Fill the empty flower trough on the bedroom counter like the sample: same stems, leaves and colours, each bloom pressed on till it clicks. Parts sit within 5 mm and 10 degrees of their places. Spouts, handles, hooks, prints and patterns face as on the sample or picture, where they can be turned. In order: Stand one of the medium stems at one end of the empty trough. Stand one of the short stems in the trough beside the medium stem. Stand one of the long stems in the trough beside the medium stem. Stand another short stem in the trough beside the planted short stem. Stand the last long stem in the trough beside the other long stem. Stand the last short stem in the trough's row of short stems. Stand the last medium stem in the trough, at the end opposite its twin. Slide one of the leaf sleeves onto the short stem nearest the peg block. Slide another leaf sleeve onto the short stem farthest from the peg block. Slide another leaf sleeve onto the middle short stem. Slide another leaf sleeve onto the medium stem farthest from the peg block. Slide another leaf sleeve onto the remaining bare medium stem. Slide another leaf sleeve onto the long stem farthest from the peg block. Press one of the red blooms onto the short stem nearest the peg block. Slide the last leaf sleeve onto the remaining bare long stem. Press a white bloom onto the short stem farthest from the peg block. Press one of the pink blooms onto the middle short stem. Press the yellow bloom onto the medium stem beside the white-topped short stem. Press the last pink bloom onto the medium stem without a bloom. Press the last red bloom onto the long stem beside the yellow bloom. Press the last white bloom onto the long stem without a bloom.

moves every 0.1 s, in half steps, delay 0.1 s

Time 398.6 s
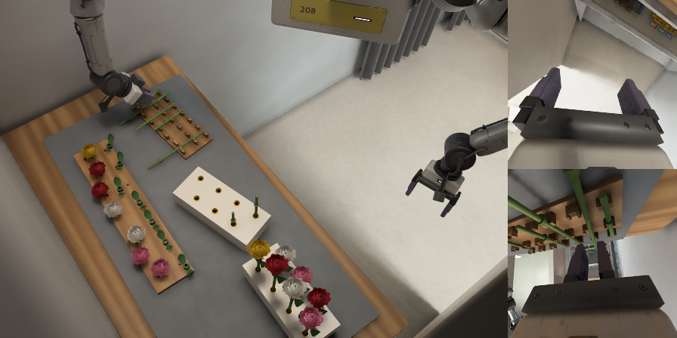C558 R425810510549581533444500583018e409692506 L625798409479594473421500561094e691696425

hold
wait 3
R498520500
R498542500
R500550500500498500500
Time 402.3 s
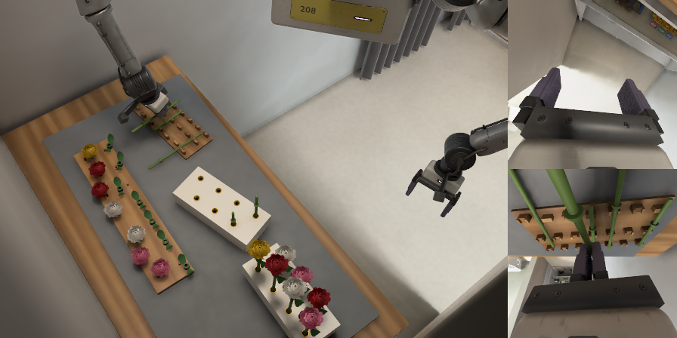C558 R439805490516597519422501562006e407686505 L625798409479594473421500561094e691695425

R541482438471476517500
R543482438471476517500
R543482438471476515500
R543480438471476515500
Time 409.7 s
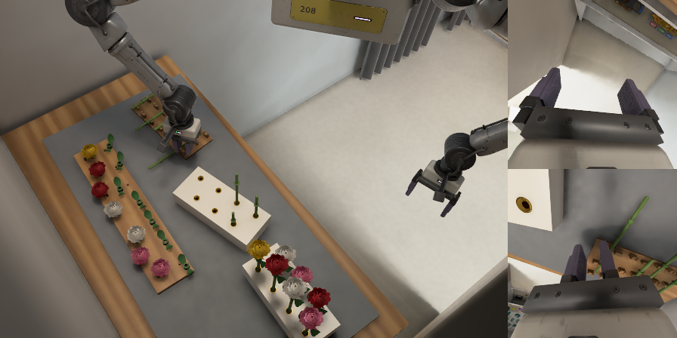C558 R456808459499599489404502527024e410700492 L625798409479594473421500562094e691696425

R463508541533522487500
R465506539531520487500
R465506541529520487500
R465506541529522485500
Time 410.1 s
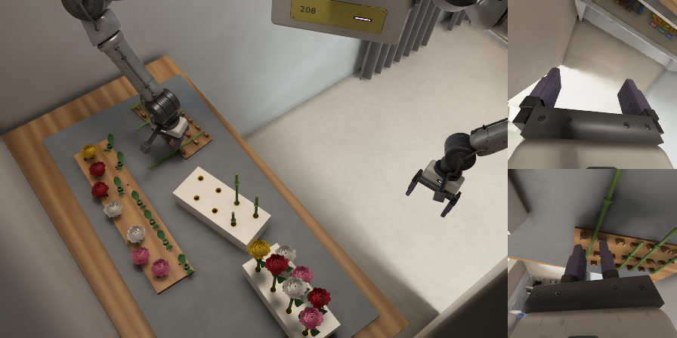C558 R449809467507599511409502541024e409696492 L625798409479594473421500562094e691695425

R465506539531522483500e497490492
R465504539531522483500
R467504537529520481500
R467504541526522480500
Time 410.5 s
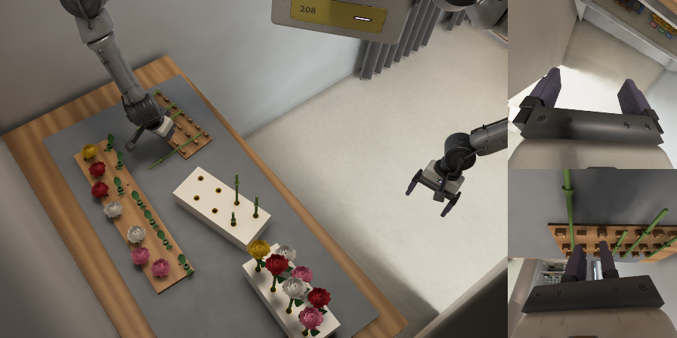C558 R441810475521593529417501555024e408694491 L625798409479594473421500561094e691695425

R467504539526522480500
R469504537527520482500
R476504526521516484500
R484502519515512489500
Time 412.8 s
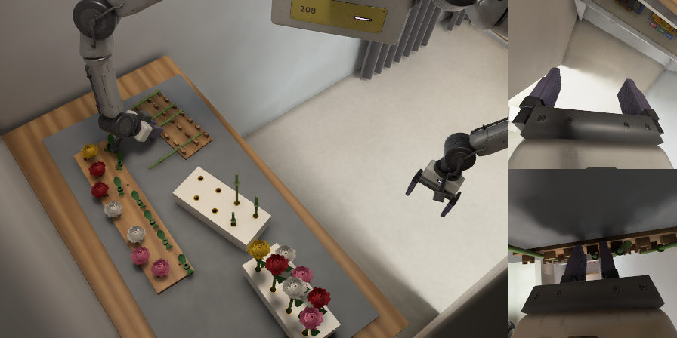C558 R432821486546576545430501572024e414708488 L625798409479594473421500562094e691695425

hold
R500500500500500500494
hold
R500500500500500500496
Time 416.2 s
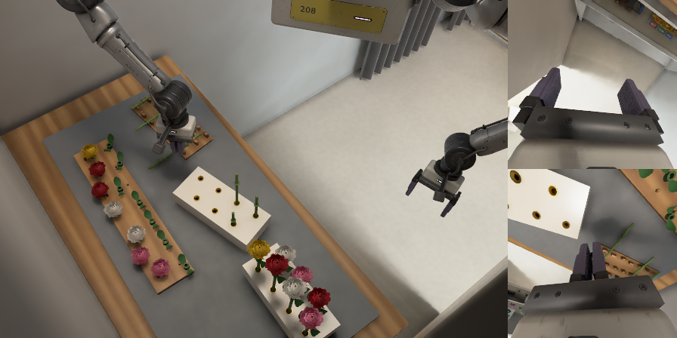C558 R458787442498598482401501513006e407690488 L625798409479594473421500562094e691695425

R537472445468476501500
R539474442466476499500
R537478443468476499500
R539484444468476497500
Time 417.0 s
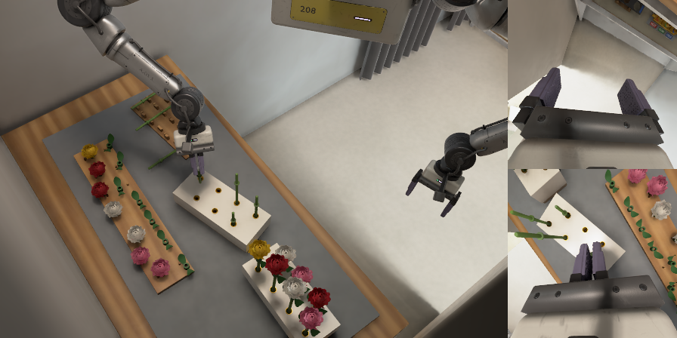C558 R473779419513580442402501479006e410696483 L625798409479594473421500561094e691696425

R540496446469476493500e513528483
R533502459475482492500e513530491
R522510474483488493500e509524493
R511508485490492497500e508516497
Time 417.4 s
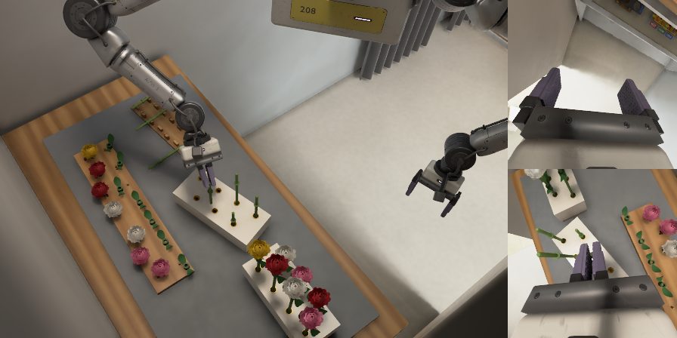C558 R480779409527567431407500464006e412701480 L625798409479594473421500561094e691696425

R505504492
hold
hold
hold
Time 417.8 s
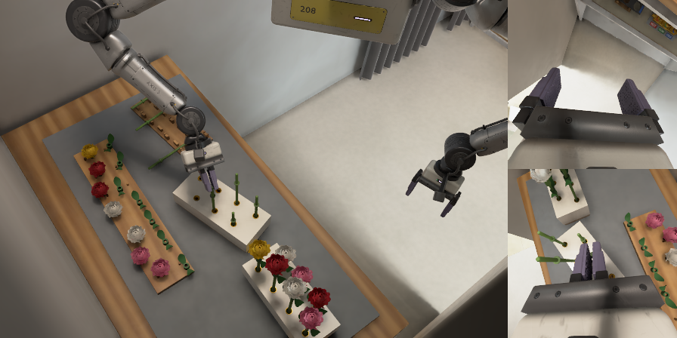C558 R482780408529564429408500462006e413704479 L625798409479594473421500562094e691696425

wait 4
R503506494
R505512490
R505516492
R502520496
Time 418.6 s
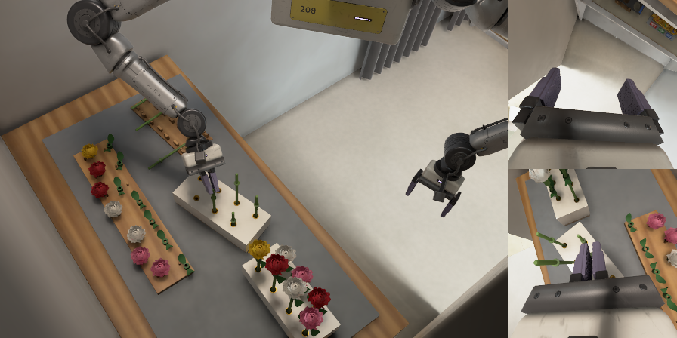C558 R482781406529565429408500462006e414705478 L625798409479594473421500561094e691696425

R500532500
R500546500
R500552500
R500550500500500500518
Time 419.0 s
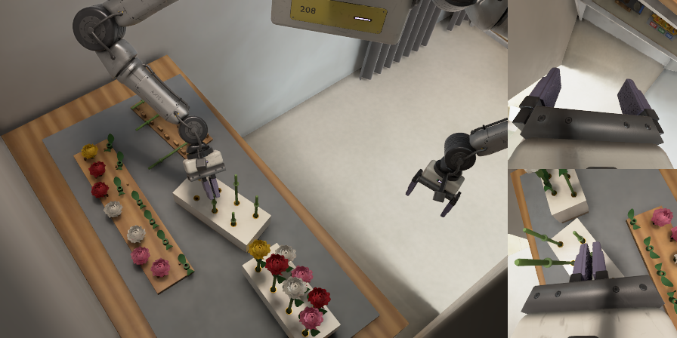C558 R482789406529565429408500462006e416709478 L625798409479594473421500561094e691696425

R500532500
R502518500500500500500
R500502498
hold
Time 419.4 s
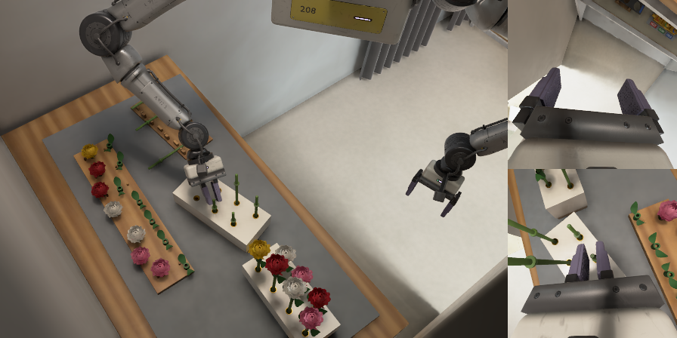C558 R482794406530564429408500462019e418714478 L625798409479594473421500561094e691696425

hold
hold
hold
hold
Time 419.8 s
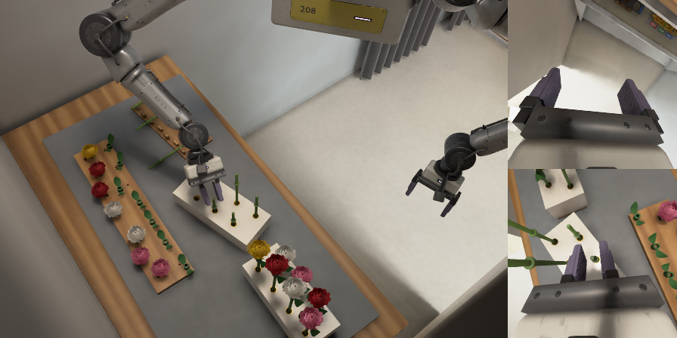C558 R482794406530564429408500462024e418714478 L625798409479594473421500562094e691696425

hold
hold
hold
R490492525e489486515
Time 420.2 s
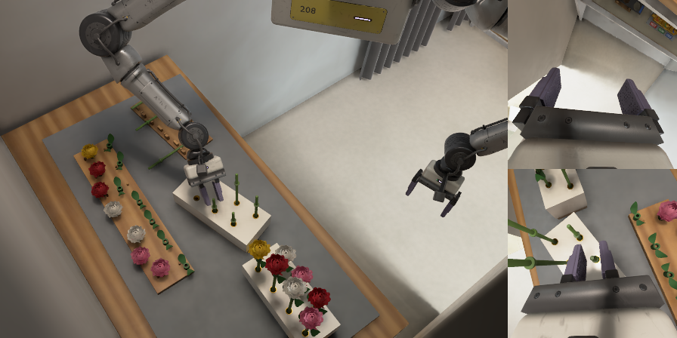C558 R482794406529564429408500462024e418714478 L625798409479594473421500561094e691695425

R476486550502502500500
R463494565512512503500
R463506561523520506500
R470514549529524508500
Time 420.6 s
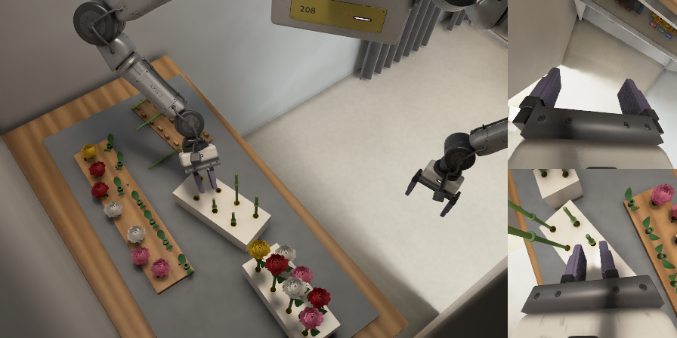C558 R477793416525568432406501466024e415709483 L625798409479594474421500562094e691695425

R471518541531526507500
R471520537531526505500
R473520536531526505500
R473520536530526503500
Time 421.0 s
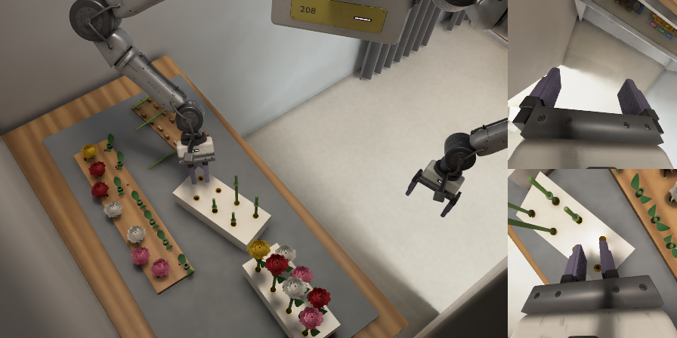C558 R471796425511582444401502484024e413706484 L625798409479594473421500561094e691696425

R473518536530526503500
R473518536530526501500e497490488
R475518538530526499500
R475518536530526497500
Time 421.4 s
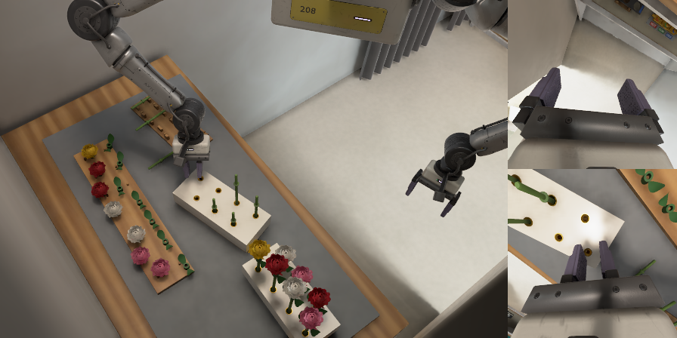C558 R466800432501593462400502503024e413704482 L625798409479594473421500562094e691696425

R475518538530524497500
R475516538530524495500
R477516538530526495500
R477516538530526493500
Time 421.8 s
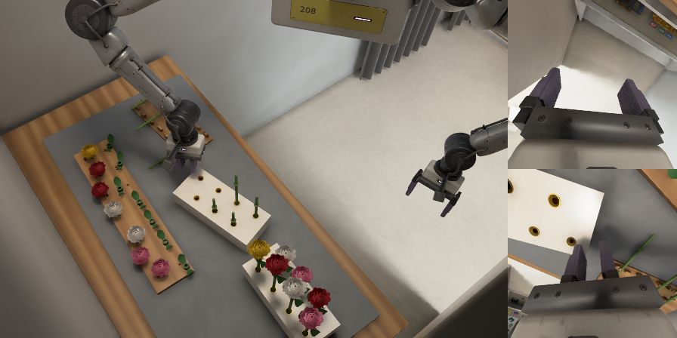C558 R461804440498598483402502521024e412703481 L625798409479594473421500561094e691696425

R479518536529526491500
R479516536529526489500
R479516536529526487500
R479514538527526488500
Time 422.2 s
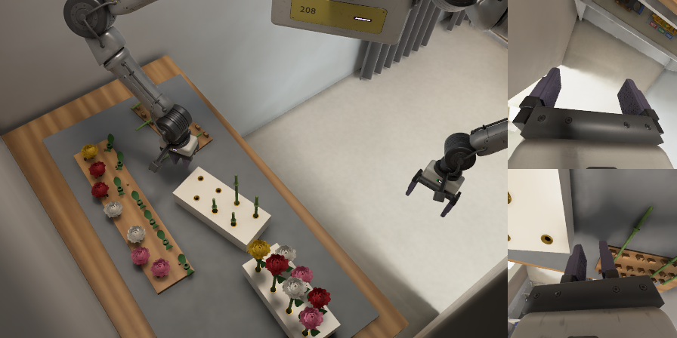C558 R457807448504600503408502540024e412701481 L625798409479594473421500562094e691696425

R479514538527526486500
R479514538527524484500e498494498
R479514536527524484500e500498498
R481514536525526484500e500500502
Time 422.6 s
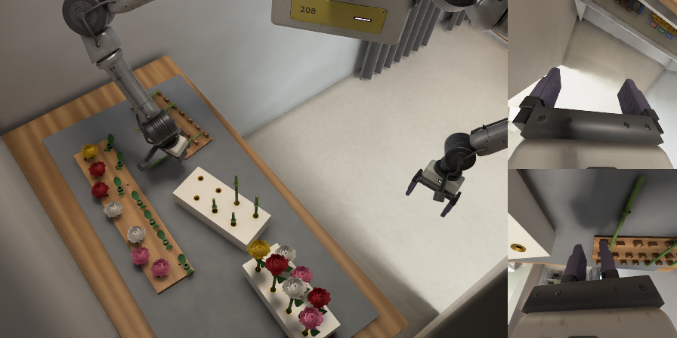C558 R452810456516597520417502556024e411700482 L625798409479594473421500562094e691696425

R483514536525526482500
R483514536524526480500
R483512534522526480500
R486510527517520485500
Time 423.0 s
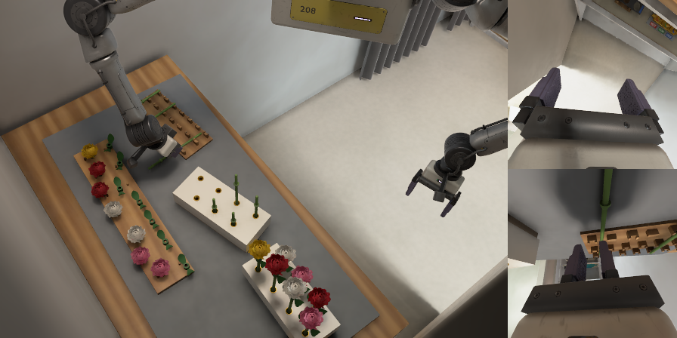C558 R449813463533589532429502570024e411701483 L625798409479594473421500562094e691696425

R490508519513514489500
R495504510507508493500
R497502506504506498500
R498500502502502500500
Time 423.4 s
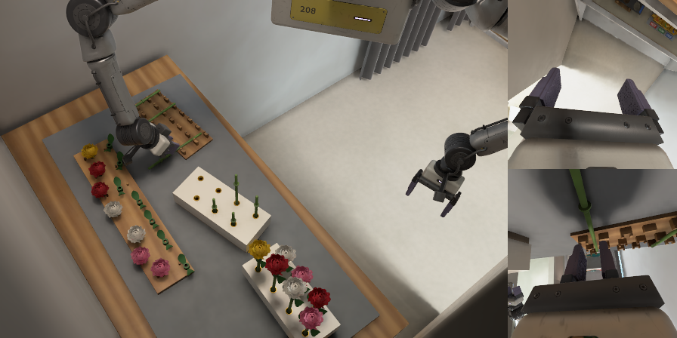C558 R447814466543583535436501577024e412703484 L625798409479594473421500561094e691696425

hold
hold
hold
hold
hold
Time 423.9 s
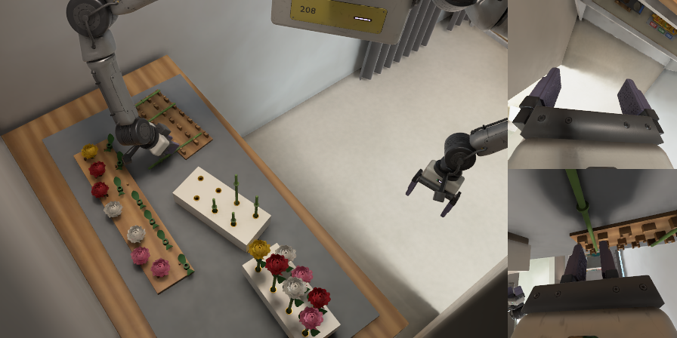C558 R447814466543583535436500577024e412703484 L625798409479594473421500562094e691696425

hold
R500522502
R502542504
R504550504
R502542500
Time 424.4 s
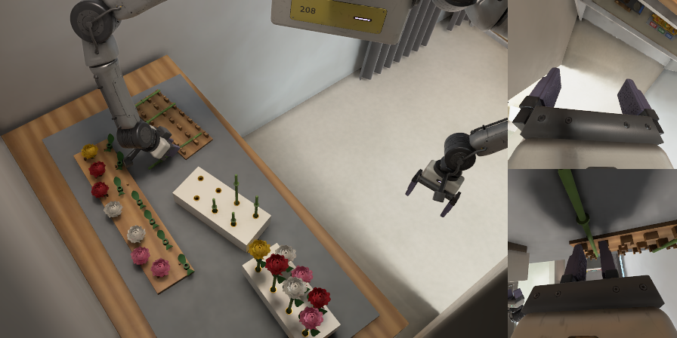C558 R447820467543583536436500577024e414706483 L625798409479594473421500561094e691696425

R498526500
hold
R500504500500500500494
hold
hold
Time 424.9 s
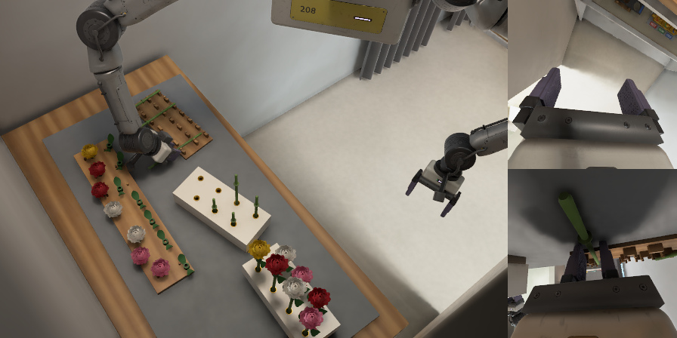C558 R447824467543583536436500577024e416711482 L625798409479594473421500562094e691696425

hold
R500504500498500500494
hold
R502504500500500500496
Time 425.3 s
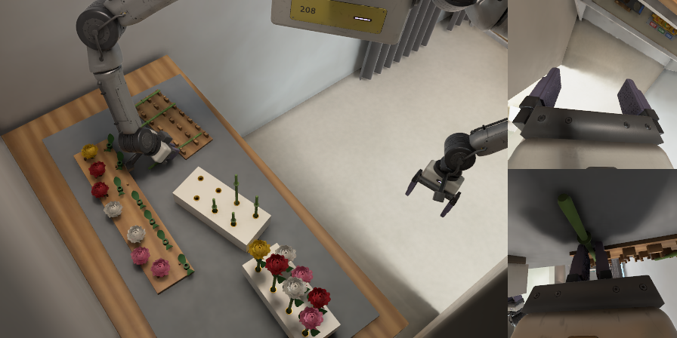C558 R447824467543583535436500577013e416711482 L625798409479594473421500562094e691696425

hold
hold
R504504498498500500500
hold
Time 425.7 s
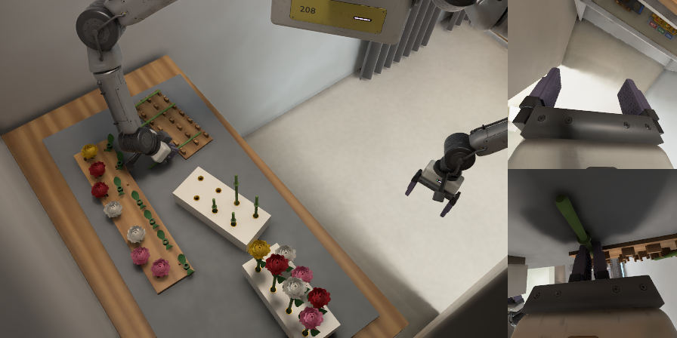C558 R446824467543583536436500577008e416711482 L625798409479594473421500562094e691696425

hold
R504504498500500500503
R504504498500500500503
R504504498498500500503
R504504498498500500503
R504504498500500500503
R504502498500500498497
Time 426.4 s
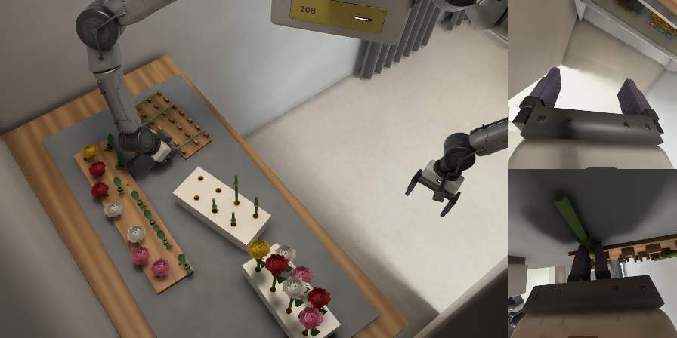C558 R446824467543583535436500577011e416711482 L625798409479594473421500562094e691696425

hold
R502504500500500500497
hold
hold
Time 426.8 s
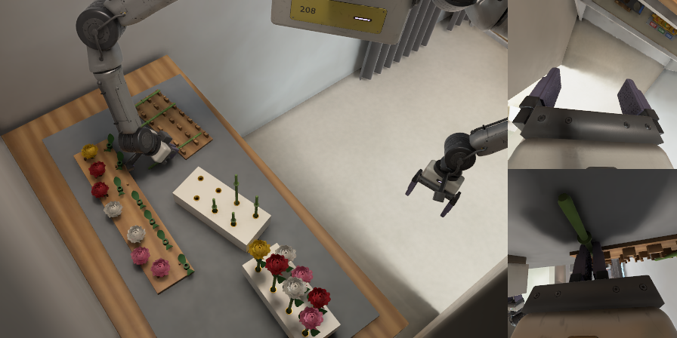C558 R447824467543583535436500577006e416711482 L625798409479594473421500561094e691696425

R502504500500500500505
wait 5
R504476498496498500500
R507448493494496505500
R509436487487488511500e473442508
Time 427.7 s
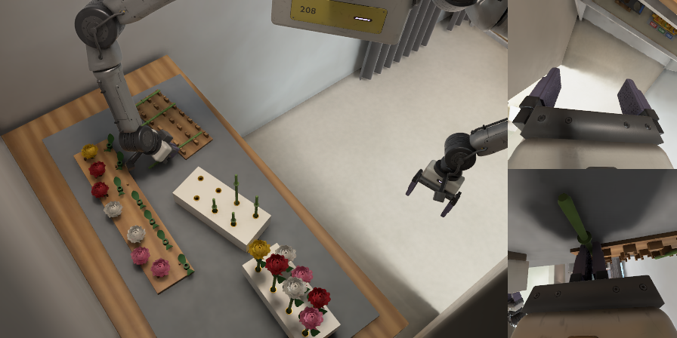C558 R447821466542584535436501576006e415710482 L625798409479594473421500561094e691696425

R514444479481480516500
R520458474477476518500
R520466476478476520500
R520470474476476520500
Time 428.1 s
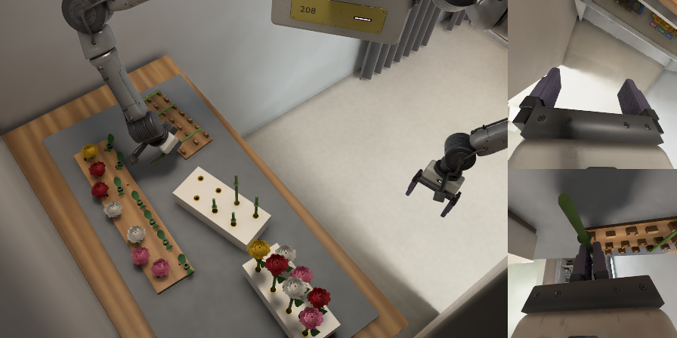C558 R450810462527592528426502567006e411699484 L625798409479594473421500561094e691695425

R520470472475476518500
R522470472473476518500
R522470472473476516500
R522470472473476516500
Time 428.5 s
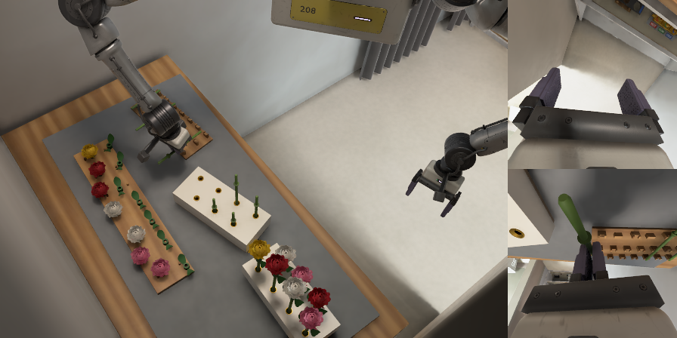C558 R454804457511598514415502553006e409696485 L625798409479594473421500562094e691695425

R520470470473476514500
R522470470471476513500
R522468470471476513500
R524468472471476511500
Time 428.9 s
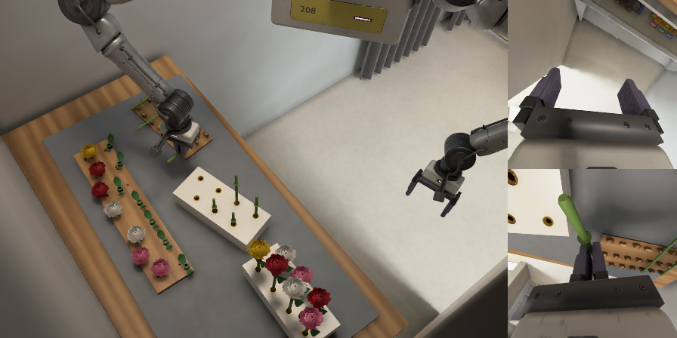C558 R459798451500600495407502537006e409696486 L625798409479594473421500562094e691695425

R523468470469476511500
R523468470469478509500e498498502
R525466470468478507500
R525466470470476505500
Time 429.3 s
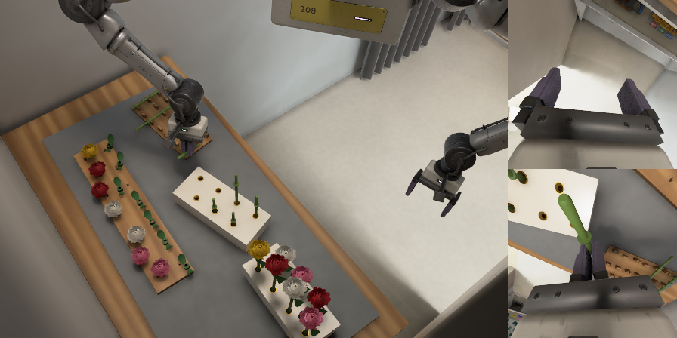C558 R464791445496596474402501521006e409696487 L625798409479594473421500562094e691696425

R526468472470476505500
R526472472468476503500
R526474472468476501500
R528478472468476499500
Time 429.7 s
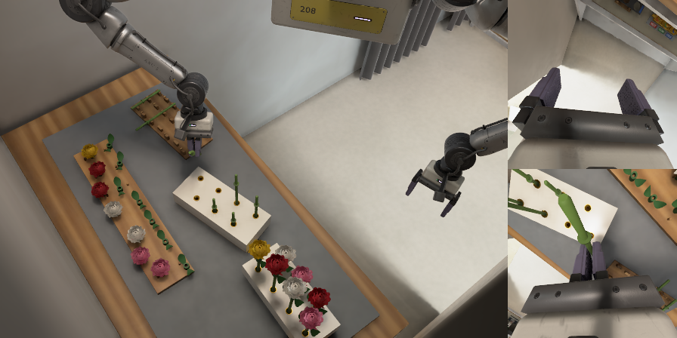C558 R469785438499588453400501504006e409696489 L625798409479594473421500562094e691696425

R528484472470476497500
R528488472469476495500
R528488472469476495500
R528490474467476495500
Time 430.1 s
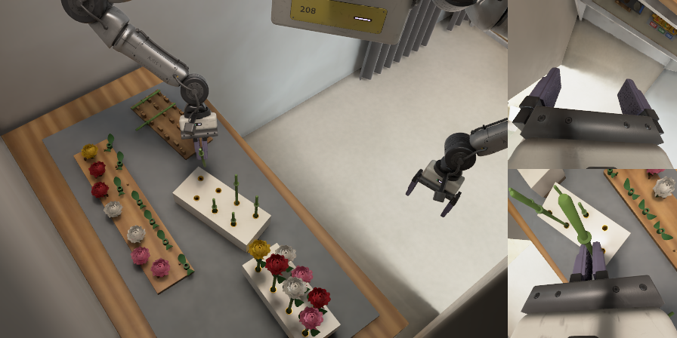C558 R474781433511576436401503487006e410698490 L625798409479594473421500561094e691696425

R530492473469476495500
R530494473469476493500e506516495
R528496476471478492500
R520502480475482494500
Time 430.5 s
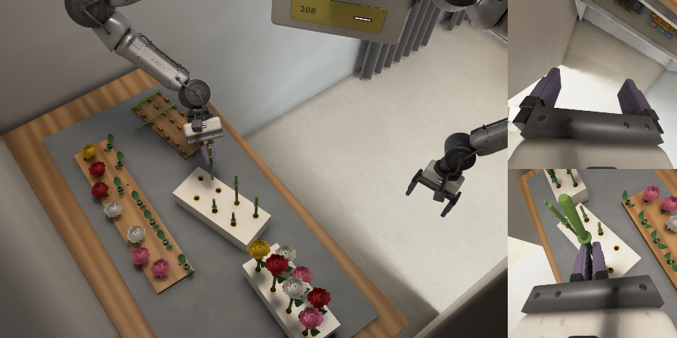C558 R480780427526559424405502470006e411701490 L625798409479594473421500561094e691696425

R515506489484488497500
R509506493490492499500
hold
R502502498
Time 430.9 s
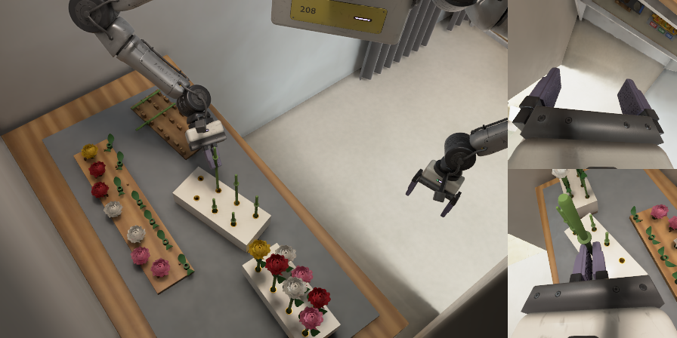C558 R483781425533550420408500462006e412704490 L625798409479594473421500561094e691696425

hold
hold
hold
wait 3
R500504498
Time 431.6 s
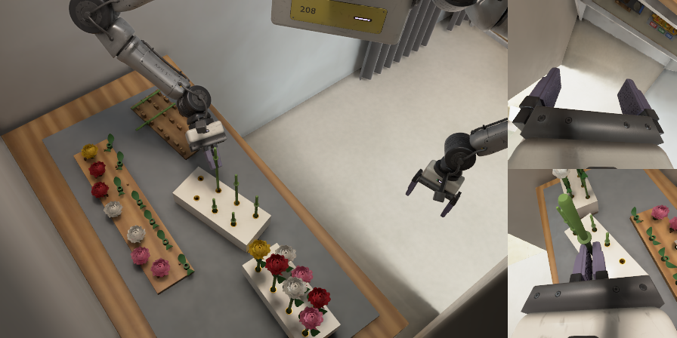C558 R484781425533550420408500462006e412705490 L625798409479594473421500561094e691696425

R500512498
R502518498
R500522500
R500532500
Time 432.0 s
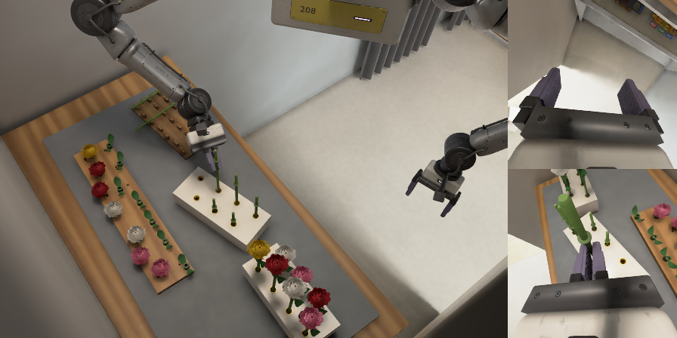C558 R484783424533550420408500461006e413706489 L625798409479594473421500561094e691696425

R500544500
R502550500
R500546500498500500518e515526489
R500528500
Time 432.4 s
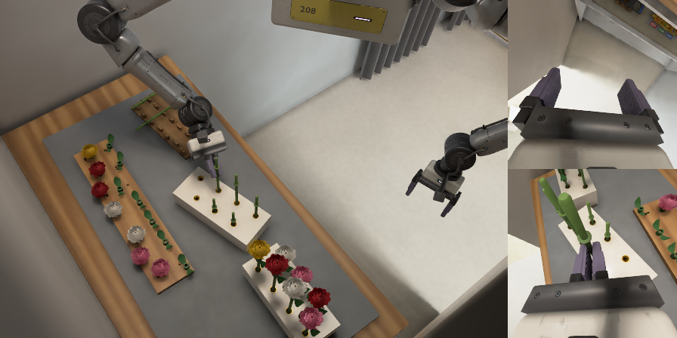C558 R484792424533550420408500462006e415711488 L625798409479594473421500561094e691696425

R498510500500500500500
hold
hold
hold
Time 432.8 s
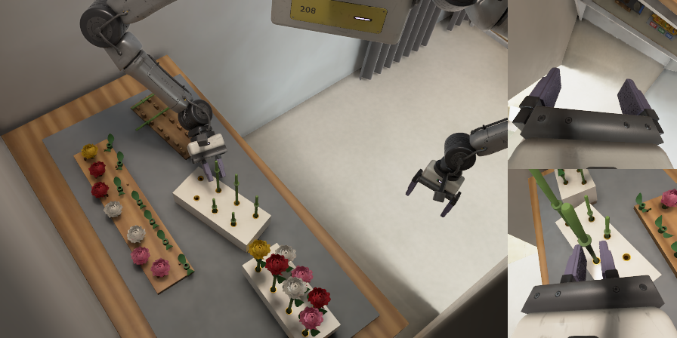C558 R483794424533550420408500462024e417713487 L625798409479594473421500562094e691695425

hold
hold
hold
hold
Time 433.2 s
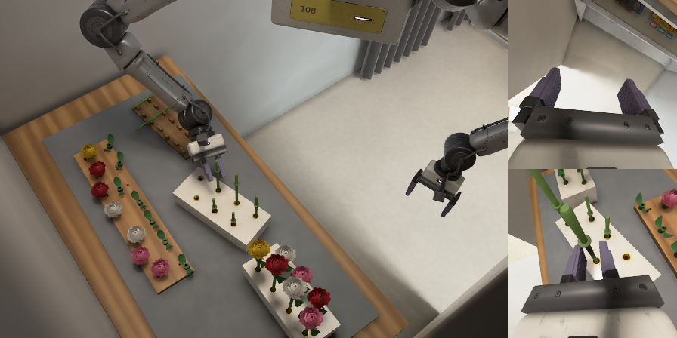C558 R483794424533550420408500462024e417713487 L625798409479594473421500562094e691695425

hold
R488492525
R474486552502502500500
R456492572514508503500
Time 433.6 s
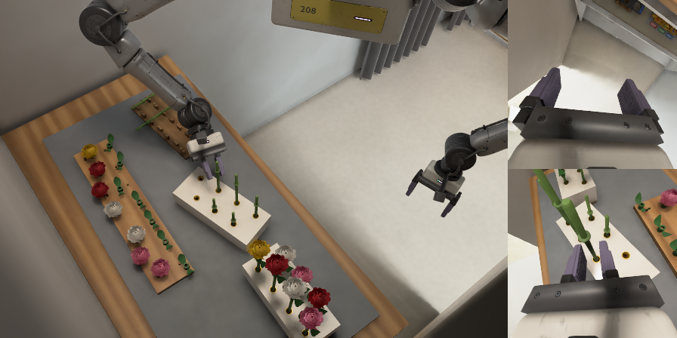C558 R482793427533550420408500462024e416712488 L625798409479594473421500561094e691696425

R450504569525516506500
R447512559531520507500
R448516553531522509500
R448518549533522509500
